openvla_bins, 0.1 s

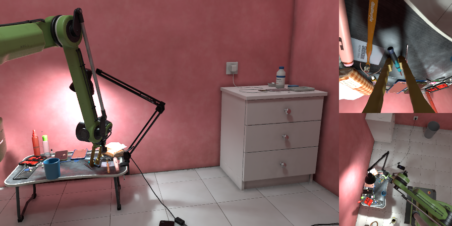R -413 275 1485, -29 82 49, -69 17 -70, 15. Camera 859, -2 -97 -23

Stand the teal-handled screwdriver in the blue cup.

128 128 128 128 128 128 22
